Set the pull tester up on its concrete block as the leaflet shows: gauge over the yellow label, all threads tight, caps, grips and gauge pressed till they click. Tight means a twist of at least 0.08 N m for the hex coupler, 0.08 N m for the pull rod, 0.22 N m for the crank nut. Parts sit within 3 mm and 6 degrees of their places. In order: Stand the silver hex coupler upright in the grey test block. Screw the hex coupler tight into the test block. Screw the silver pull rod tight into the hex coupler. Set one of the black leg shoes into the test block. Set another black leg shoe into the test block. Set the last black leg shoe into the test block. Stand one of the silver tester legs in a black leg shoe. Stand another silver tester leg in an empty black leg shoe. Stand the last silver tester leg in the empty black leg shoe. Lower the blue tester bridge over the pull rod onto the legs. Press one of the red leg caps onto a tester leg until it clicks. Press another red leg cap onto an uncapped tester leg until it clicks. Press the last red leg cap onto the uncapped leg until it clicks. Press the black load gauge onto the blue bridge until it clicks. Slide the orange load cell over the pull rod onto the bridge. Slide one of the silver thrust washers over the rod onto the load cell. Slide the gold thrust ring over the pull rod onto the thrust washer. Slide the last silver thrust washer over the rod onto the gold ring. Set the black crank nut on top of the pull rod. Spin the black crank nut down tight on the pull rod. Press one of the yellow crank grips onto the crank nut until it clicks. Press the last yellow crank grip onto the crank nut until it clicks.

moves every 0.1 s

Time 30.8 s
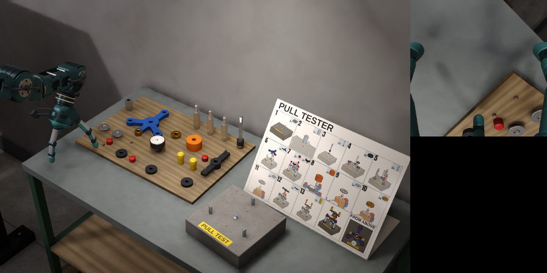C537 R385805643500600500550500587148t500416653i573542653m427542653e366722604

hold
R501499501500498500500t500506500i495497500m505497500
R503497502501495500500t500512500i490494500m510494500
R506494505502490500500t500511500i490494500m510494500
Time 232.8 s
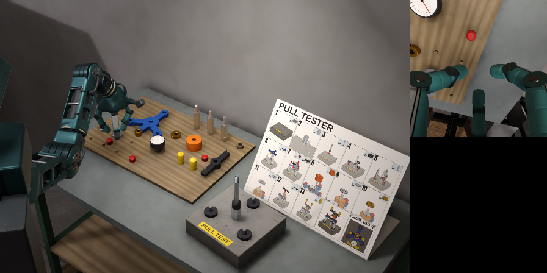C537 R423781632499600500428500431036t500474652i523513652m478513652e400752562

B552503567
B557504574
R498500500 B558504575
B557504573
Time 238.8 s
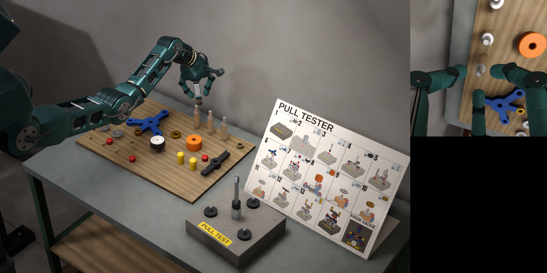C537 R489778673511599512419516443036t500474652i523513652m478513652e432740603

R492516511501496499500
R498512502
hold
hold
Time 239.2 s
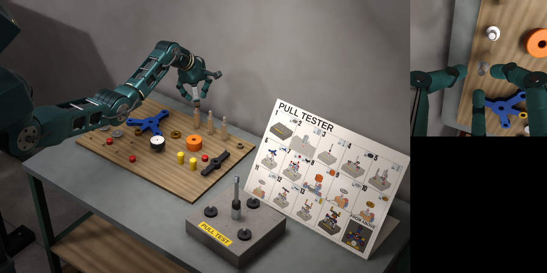C537 R488782674511599513421517441036t500474652i523513652m478513652e430742604

hold
R499506500
R499513500501500500500
R499519500
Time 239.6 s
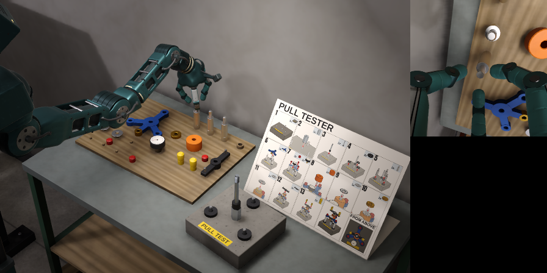C537 R488785674511598514421517442036t500474652i523513652m478513652e430743603

R500521500
R500522500
R500521500
R499519500
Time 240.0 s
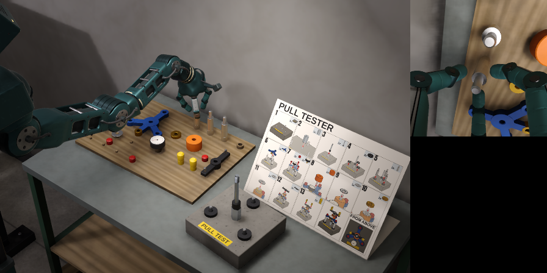C537 R488794674511598514421517442036t500474652i523513652m478513652e430746602

R499516500
R500510500
hold
hold
Rt500503500i498499500m502499500
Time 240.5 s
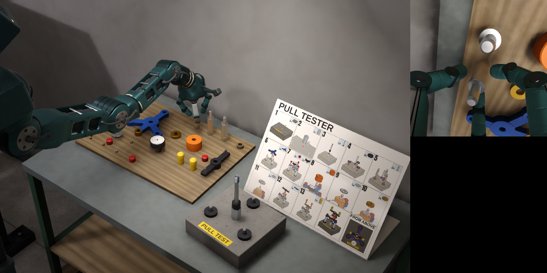C537 R488798674511598514421517442036t500474652i523513652m478513652e429746602

Rt500505500i496498500m504498500
Rt500505500
Rt500505500i496497500m504498500
Rt500505500i496497500m504498500
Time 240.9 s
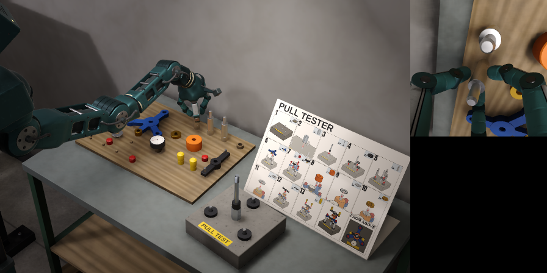C537 R488798674511598514421517442025t500480652i519511653m482510652e429747602

Rt500505500i496497500m504498500
Rt500505500i496497500m504498500
Rt500501500i498499500m504498500
Rt500505498i494496497m505497498
Rt500513493i483490490m516491491
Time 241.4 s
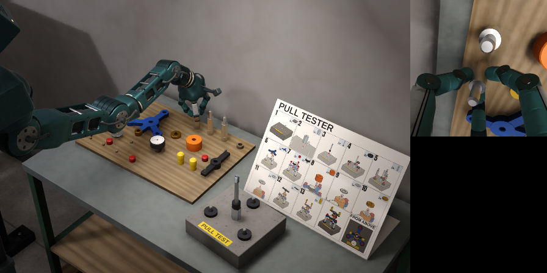C537 R488798674511598514421517442019t500483653i516509653m485509653e429746602

Rt500522487i473485481m525485482
Rt500523487i472484480m527484480
hold
Rt500521488
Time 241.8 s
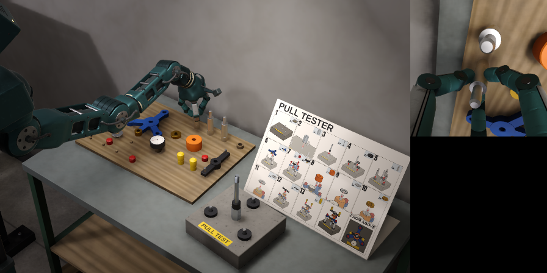C537 R488798674511598514421517442016t500485651i515508652m486508652e429747602

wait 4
R500499500
hold
hold
R500490500
R500481500
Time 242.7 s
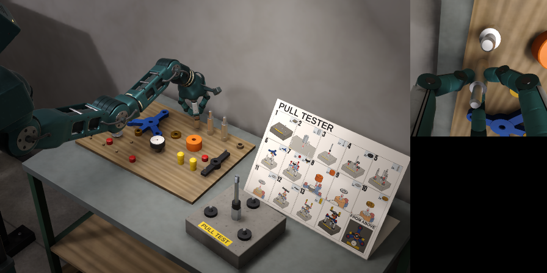C537 R488795674511598514421517442016t500485651i515508652m486508652e429746602

R500473500
R500468500
R500460500
R501455499
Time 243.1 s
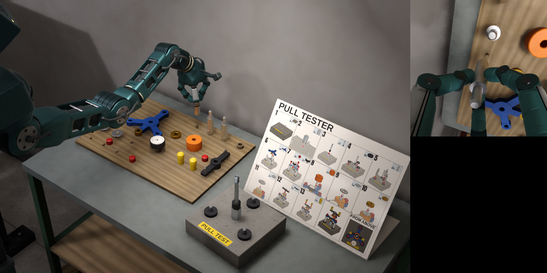C537 R488781674511598515421517442016t500485651i515508652m486508652e430743603

R505451493500502501500
R512452485499505502500
R522466472499510502500
R530483460498514503500
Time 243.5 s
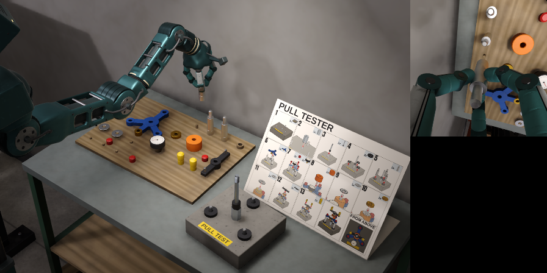C537 R493765668510599513416516448016t500485651i515508652m486508652e435735603

R533495454498517503500
R532498452499517503500
R529501451499517503500
R528500450498517503500
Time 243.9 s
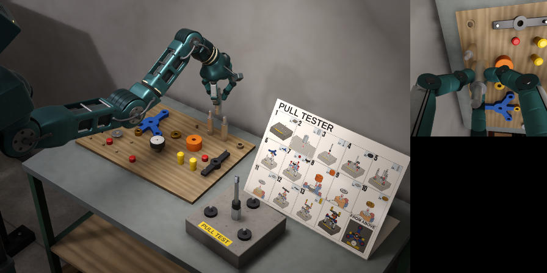C537 R508764646508599509404510472016t500485651i515508652m486508652e442737595

R526499449498518503500
R524500448498518502500
R522501447498518503500
R520500446498518503500
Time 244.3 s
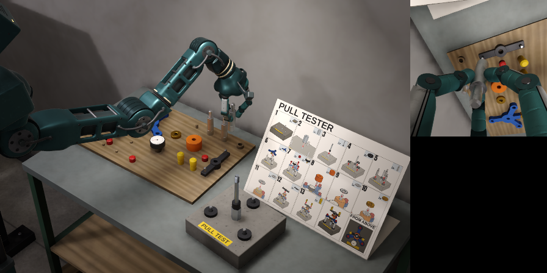C537 R518764623505600505400506498016t500485651i515508652m486508652e449739587

R518499445498518503500
R516500444499518503500
R514500444499518503500
R511501445498518503500
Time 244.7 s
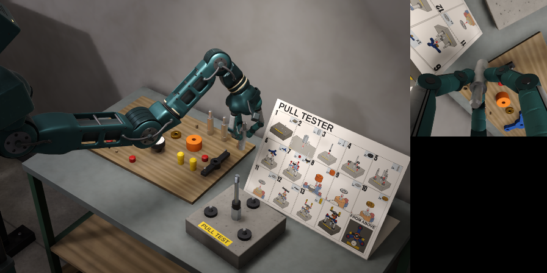C537 R524764600502600502403502524016t500485651i515508652m486508652e455740577

R508510451498516503500t500520488m527485480
R505519460499513502500
R502523476499508501500
R501520491
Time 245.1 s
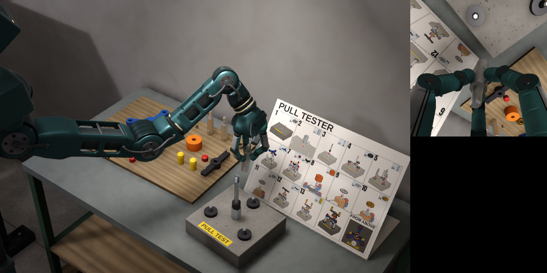C537 R526770586500600501408500539015t500485651i515508652m486508651e457745569

R500512499
hold
hold
Rt500520489i472485480m528486480
Ri472485480m528486480
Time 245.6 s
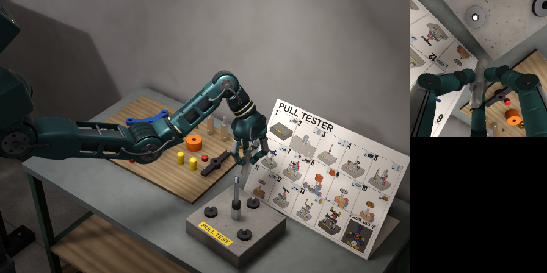C537 R526774586500600501408500539015t500485651i515508652m486508651e456746569

Ri472485480m528486480 B504500500
Ri472485480m528486480 B508500500
Ri472485480m528486480 B508500500
Ri472485480m528486480
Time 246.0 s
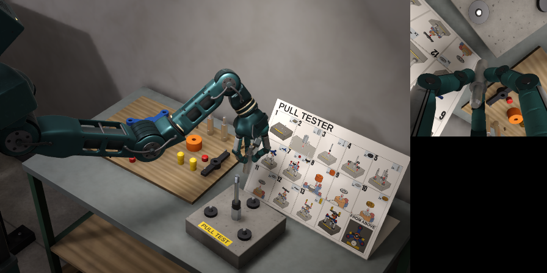C537 R528774588500600500408500539015t500485651i515508652m486508651e457746571

Ri472485480m528486480
Ri472485480m528486480
Ri472485480m528486480
Ri472485480m528486480
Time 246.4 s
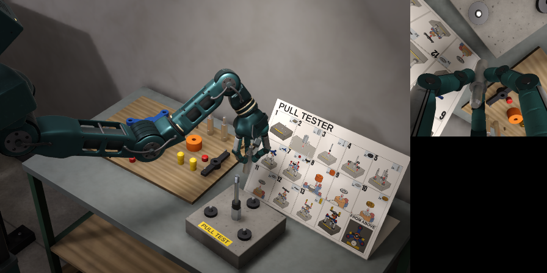C537 R527773587500600501408500539015t500485651i515508652m486508651e458746571

Ri472485480m528486480
Ri472485480m528486480
Ri472485480m528486480
Ri472485480m528486480
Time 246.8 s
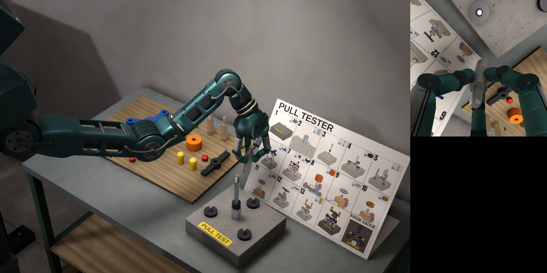C537 R528774588500600500408500539015t500485651i515508652m486508651e457746571

Ri472485480m528486480
R500499499i472485480m528486480
R501498494500501500500i472485480m528486480
R502497486500502500500i472485480m528486480
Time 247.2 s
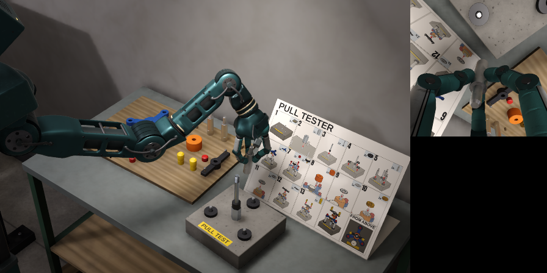C537 R528773586500600500408500540015t500485651i515508652m486508651e458746571

R503494476500503500500i472485480m528486480
R503492470500504500500i472485480m528486480
R503491467500505500500i472485480m528486480
R502492469499505500500i472485480m528486480
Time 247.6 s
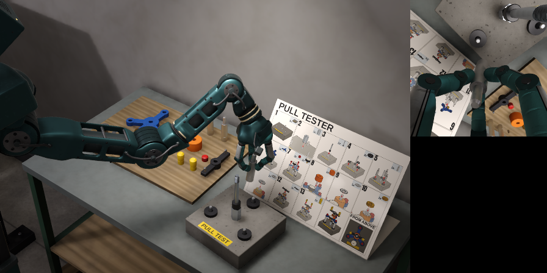C537 R529770575500600501411500545015t500485651i515508652m486508651e460747565

R501493475499504500500i472485480m528486479
R500495484i472485480m528486479
R500497492500501500500i472485480m528486479
Ri472485480m528486480
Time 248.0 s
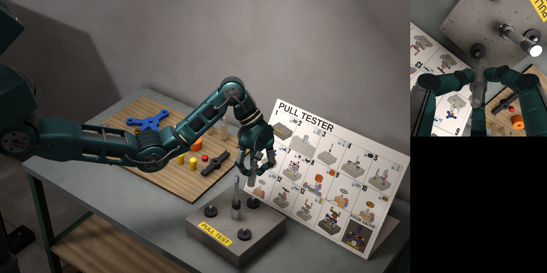C537 R529768568500600500412500548015t500485651i515508652m486508651e461747561

R500500500i472485480m528486480
Rt500519489i472485480m528486480
Ri472485480m528486480
Ri472486480m528486480
R500505500499500498500i472486480m528486480
R500512500499500495500i472486480m528486480
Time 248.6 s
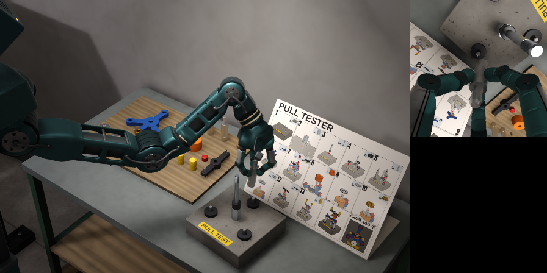C537 R529769568501600500413501548015t500485651i515508652m486508651e460748561

R500518500499500494500i472486480m528487480
R500520499498500493500i472486480m528487480
R500519499499500494500i472486481m528487480
R500515500i472486481m528487480
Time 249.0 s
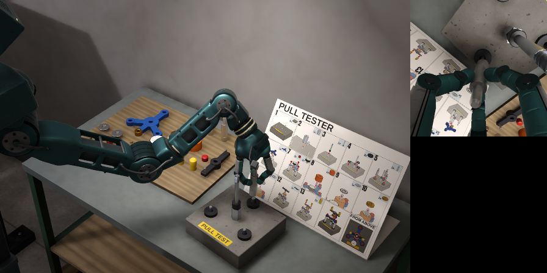C537 R530776567509600498413509548015t500485651i515508652m486508651e455757561

R500512500i472486481m528487480
R500512500i472486481m528487480
R500511500i472486481m528487480
R500511500i472486481m528487480
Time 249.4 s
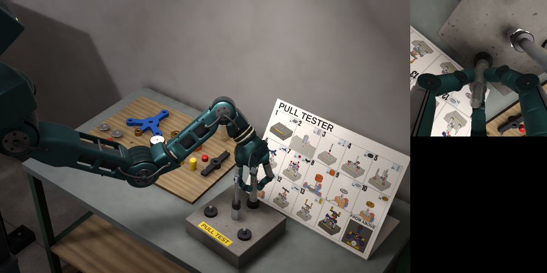C537 R530782567511599498413511548015t500485651i515508652m486508651e454760560

R499508500i472486481m528487480
Ri472486481m528487480
Ri472486481m528487480
Ri472486481m528487480
Rt500518490i473486482m527487481
R500501500t500509496i486493493m514493493
Rt500499500i499500500m501500500
Ri501500500m499500500
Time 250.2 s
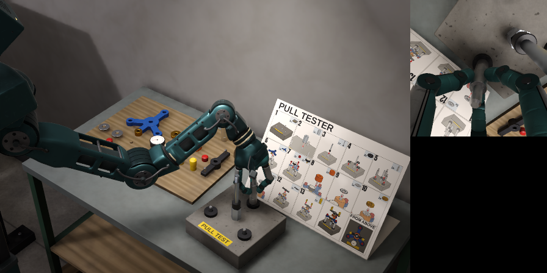C537 R530784567511599498413511548018t500484652i516509652m485509652e453761560

Rt500499500i501501500m499501500
Rt500499499i501501499m499501499
Rt500497499i502501499m498501499
Rt500494500i504502500m496502500
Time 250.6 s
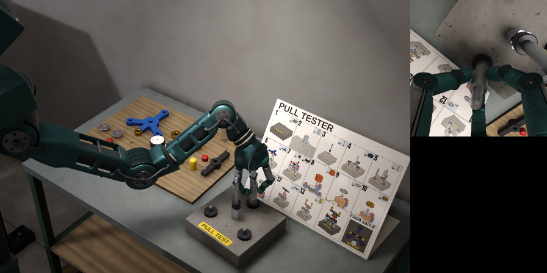C537 R530785567511599498413511548023t500481651i518510652m483510651e453761560

Rm496502501
Rt500496501
hold
R500494500
R500485500
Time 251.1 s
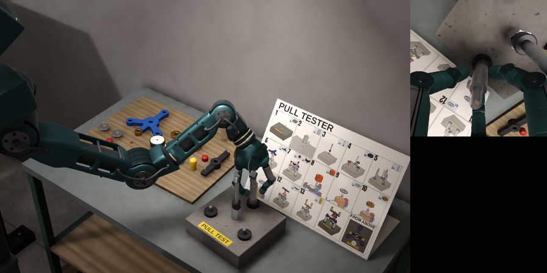C537 R530784567511599498413511548031t500476652i520512652m480512652e453761560

R500476500
R500470501
R501469506500499500500
R501473513499496500500t500499500i501501500m499501500
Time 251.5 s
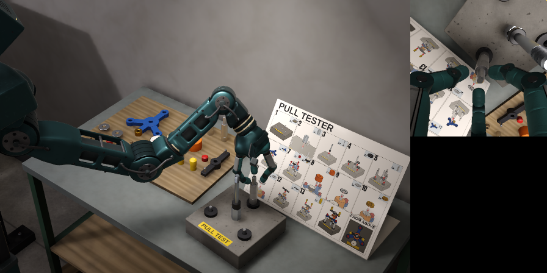C537 R530772568511599498413511548031t500476652i520512652m480512652e456755562

R500485528500492500500t500497500i502501500m498501500
R499497544500487500500m498501500
R497506554500484500500
R496509557500483499500
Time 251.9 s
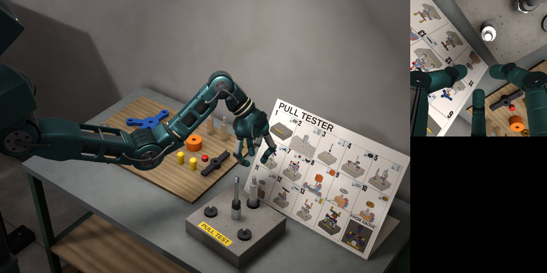C537 R530769581511599499407511535035t500474652i522513652m478513652e456751569

R493509558500483499500
R491509558501483500500
R489508557501483500500
R487508556501484499500
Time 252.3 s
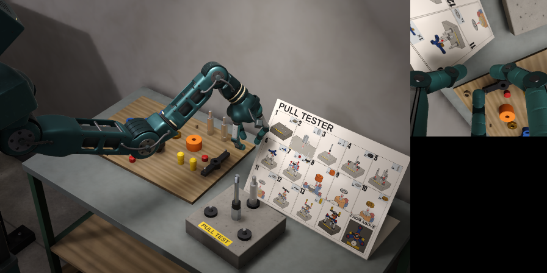C537 R527773606511599502401511512036t500473652i522513652m478513652e452749579

R484508555501484499500
R482508555501484499500
R480508554501484499500
R478508553501484499500
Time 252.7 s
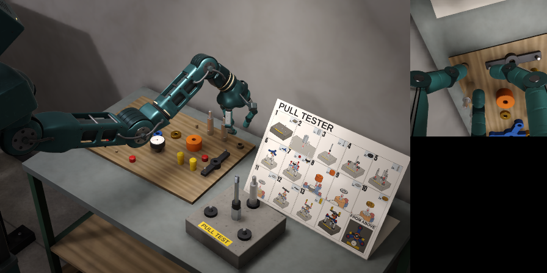C537 R519777632511599506402512485036t500473652i522513652m478513652e447747588

R476507552501484499500
R474507552501484500500
R473507549501485500500
R473507546501486499500
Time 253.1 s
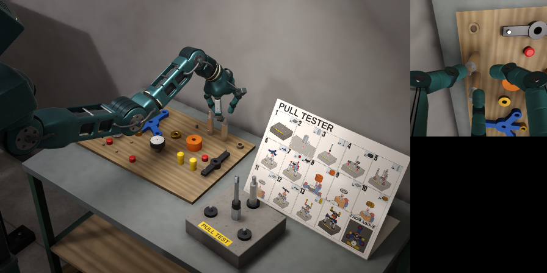C537 R508780654510599509408513463036t500473652i522513652m478513652e441743597

R476506537501488499500
R482504526501491500500
R490502514501495500500
hold
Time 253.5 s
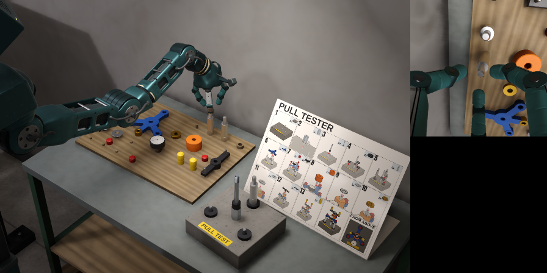C537 R500782666510599511414514451036t500473652i522513652m478513652e437741601

hold
hold
R500500500
hold
R500501500
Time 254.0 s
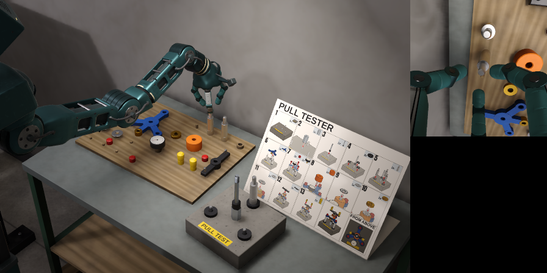C537 R500782666510599511414514451036t500473652i522513652m478513652e437741601

R499507500
R499513500
R499518500
R499520500
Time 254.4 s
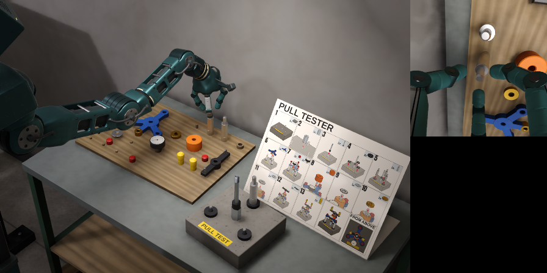C537 R499788666510599511414514451036t500473652i522513652m478513652e437743601

R499522500
R500521500
R501519499
R500516499
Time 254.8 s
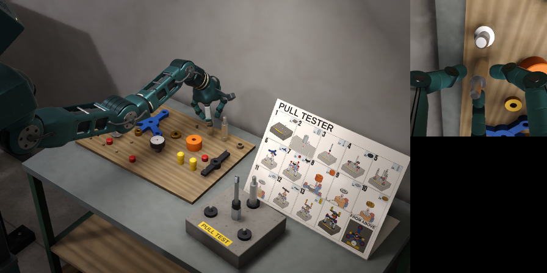C537 R499795666510599511414514451036t500473652i522513652m478513652e436745600

R500509500
hold
hold
Rt500503500i498499500m503498500
Rt500504500i496498500m504498500
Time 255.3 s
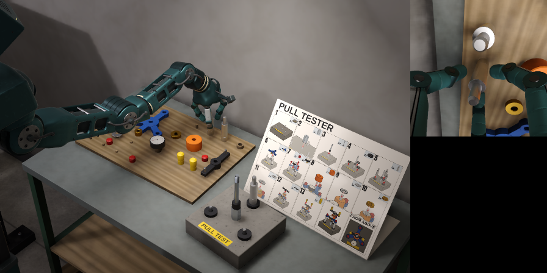C537 R499798666510599511414514451035t500474652i522513652m478513652e436746600

Rt500504500m504498500
Rt500504500i496498500m504498500
Rt500504500i496498500m504498500
Rt500504500i496498500m504498500
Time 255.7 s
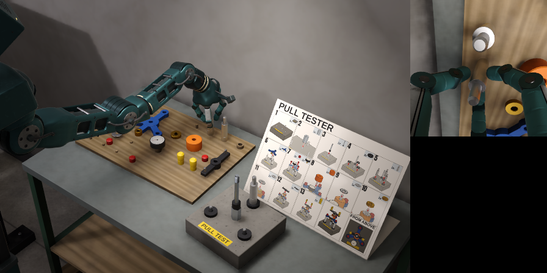C537 R499798666510599511414514451024t500479652i518510652m483510652e436746600

Rt500504500i496498500m504497500
Rt500504500i496498500m504497500
Rt500501500i499499499m502499499
Rt500509496i487493493m512493493
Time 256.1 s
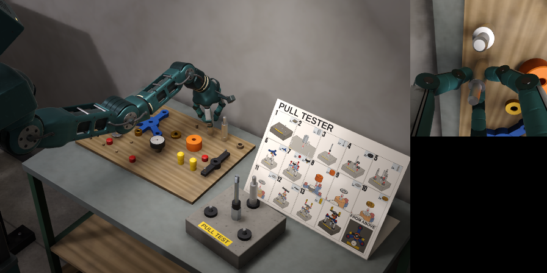C537 R499798666510599511414514451019t500482653i516509653m485509653e436746600

R500501500499500500500t500517491i477487485m523487485
Rt500519489i476486483m524486483
Rt500515492i481489488m519489488
hold
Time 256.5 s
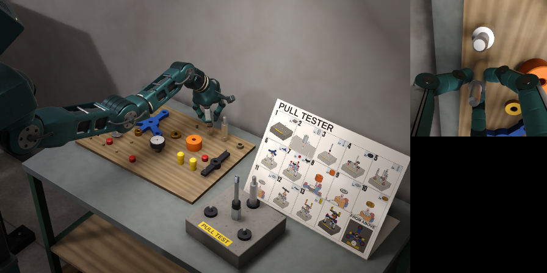C537 R499798666510599510414513451016t500483652i514508652m487508652e436745601

hold
R500491500
R500481500
R500472500
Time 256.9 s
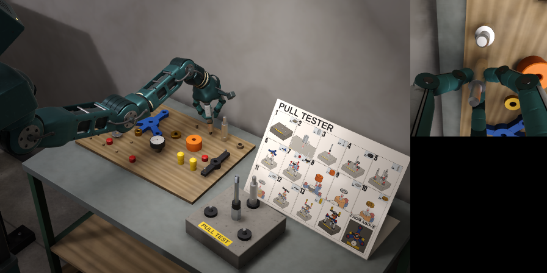C537 R499793666510599510414513451016t500483652i514508652m487508652e436745601

R500468499
R502465492500502500500t500517491i478487486m521488486
R505468483500504501500t500519489i476486483m524486483
R509482466499508502500t500521488i473484481m526485481
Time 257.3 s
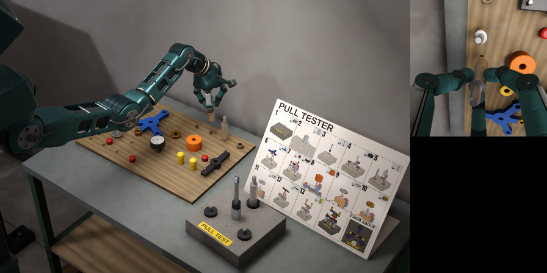C537 R501780661510599510412513455016t500483651i514508651m487508652e438744600

R511495452498511502500i474484481
R511503444498513503500
R509504443498513503500
R507504442498514503500
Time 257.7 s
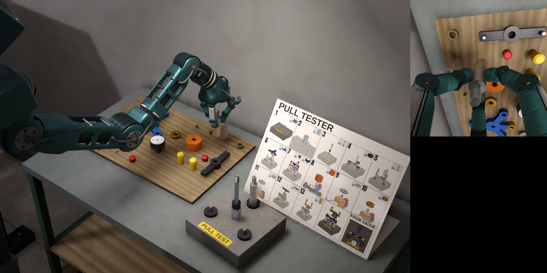C537 R505780641508599507405510469016t500484651i514508651m487508652e440754591

R504504442498514503500
R502504442498514503500
R499504443497515503500
R496504443497515503500
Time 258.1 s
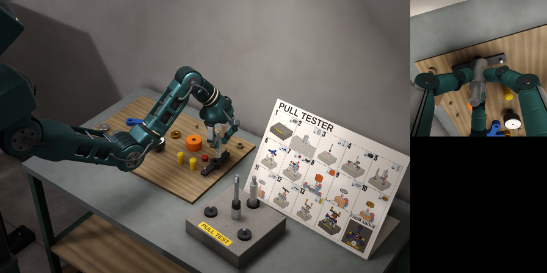C537 R506782616505600503401506489016t500484651i514508651m487508652e441763581

R494504444498515503500
R492504446498514504500
R491504451498513504500
R492503463498510503500
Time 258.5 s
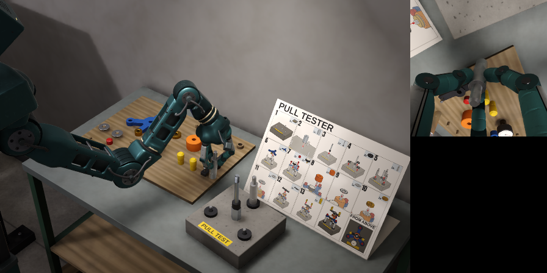C537 R502784592501600501401501511016t500484651i514508651m487508652e441770571

R494502475499507502500
R497501488499504501500
hold
hold
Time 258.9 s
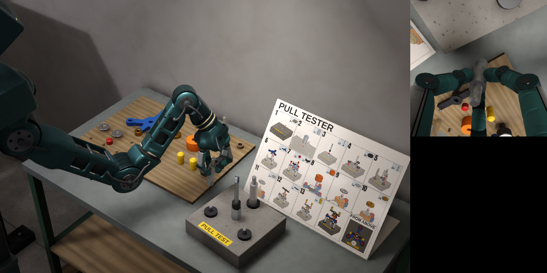C537 R501784587500600500401500516016t500484651i514508651m487508652e441771568

hold
R500499500
R500495500e500496500
R500488500e500489500
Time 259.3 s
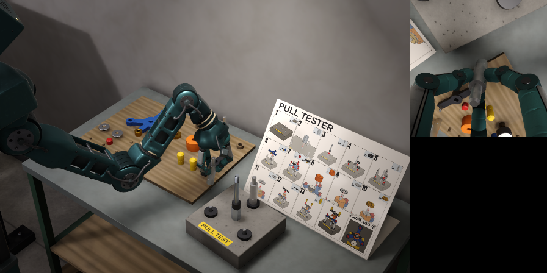C537 R501783587500600500401500516016t500484651i514508651m487508652e441771568

R500481500e500482500
R499475500e501477501
R499473500e502476501
R500476500e501478501
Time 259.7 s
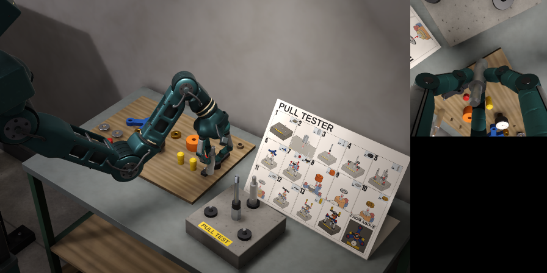C537 R501772587500600500401500516016t500484651i514508651m487508652e441762569

R500480500e500480500
R500481500e499481500
R500480500e500480500
R500479500e500479500
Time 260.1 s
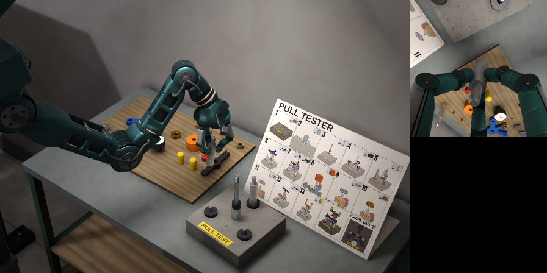C537 R501765587500600500401500516016t500484651i514508651m487508652e441753569

R500479500e500479500
R500482500e498481499
R500489500e497486498
hold
